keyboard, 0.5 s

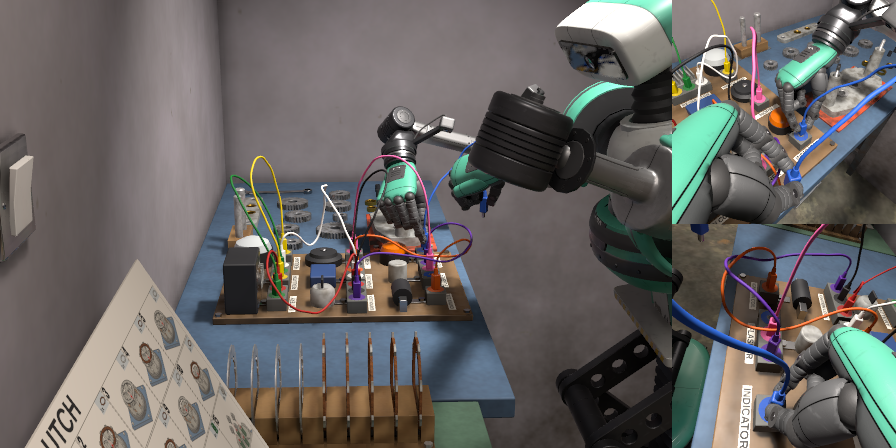R 149 534 1675, 33 93 -15, -35 -3 -94, 0, tips 16 36 124, 16 58 125, 6 45 63, -10 43 55, -22 42 50. L 236 433 1547, 27 77 58, 91 0 -42, 1, tips 15 -35 124, 16 -58 125, 7 -45 66, -10 -42 58, -22 -41 53. Base. Camera 591, 0 29 96, 100 2 0

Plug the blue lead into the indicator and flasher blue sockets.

R> d1 f12 w1 q4 x1 thumb 2 15 -8 index 4 -16 -10 middle 0 0 1 ring 0 0 1 little 1 0 1 L> x1
